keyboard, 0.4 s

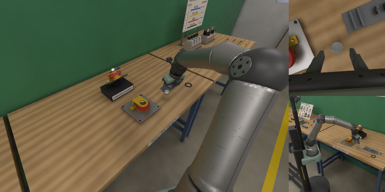R 143 495 623, -14 95 27, 88 0 47, 58. Base. Head -15 42. Camera 594, 0 67 74, 100 0 0

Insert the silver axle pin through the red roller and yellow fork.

> a5 f30 w9
